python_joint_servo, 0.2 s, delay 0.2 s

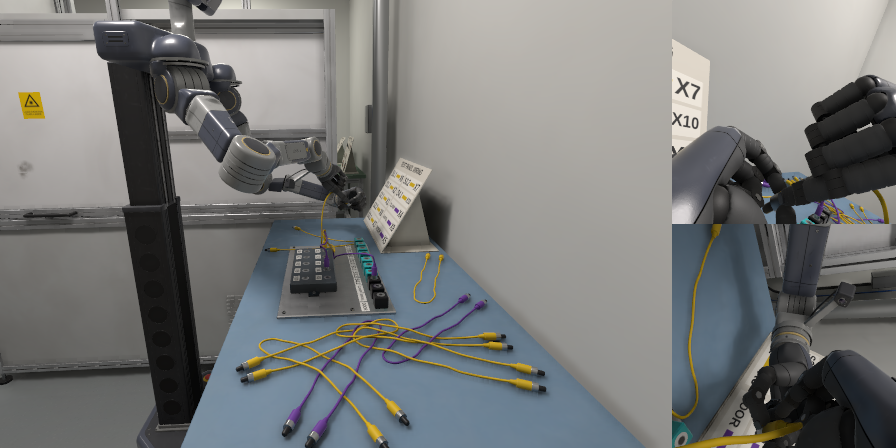R joints 43 58 -101 104 44 -35 -39, 482 9 172, 66 9 -75, -11 99 3, 13, tips 15 27 124, 16 66 125, 6 44 75, -10 40 66, -21 39 59. L joints 19 23 -26 52 112 -75 -51, 494 1 151, -27 -93 -23, -80 35 -48, 2, tips 17 -34 106, 18 -58 108, 7 -45 62, -10 -43 55, -22 -42 50. Torso joints 726. Base. Camera 395 -1159 405, 5 96 -26, 100 -5 -1
right.servo_j([0.755, 1.008, -1.756, 1.822, 0.761, -0.619, -0.680])
right.gripper.move(0.013)
right.move_thumb(0.015, 0.027, 0.124)
right.move_index(0.016, 0.066, 0.125)
right.move_middle(0.006, 0.044, 0.075)
right.move_ring(-0.010, 0.040, 0.066)
right.move_little(-0.021, 0.039, 0.059)
left.servo_j([0.325, 0.401, -0.452, 0.900, 1.950, -1.308, -0.899])
left.gripper.move(0.002)
left.move_thumb(0.017, -0.034, 0.106)
left.move_index(0.018, -0.058, 0.108)
left.move_middle(0.007, -0.045, 0.062)
left.move_ring(-0.010, -0.043, 0.055)
left.move_little(-0.022, -0.042, 0.050)
torso.move(0.726)
base.move(0.000, 0.000, 0.000)

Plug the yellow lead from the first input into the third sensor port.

right.servo_j([0.755, 1.008, -1.756, 1.823, 0.762, -0.619, -0.680])
right.gripper.move(0.006)
right.move_thumb(0.015, 0.032, 0.124)
right.move_index(0.016, 0.062, 0.125)
right.move_ring(-0.010, 0.040, 0.065)
left.gripper.move(0.000)
left.move_thumb(0.018, -0.040, 0.104)
left.move_index(0.019, -0.051, 0.104)
